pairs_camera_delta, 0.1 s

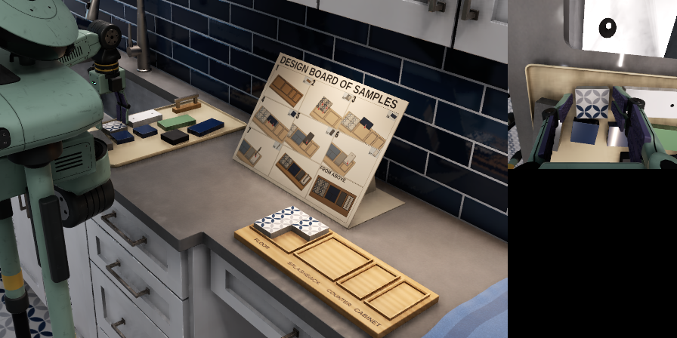R -402 -138 1842, -3 89 46, 72 -30 63, 65. Base. Camera 1681, 3 -89 -46

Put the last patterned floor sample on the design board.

position x=+0 y=+0 z=+0 grip=-18 | base forward=+0 left=+0 turn_left=+0.0
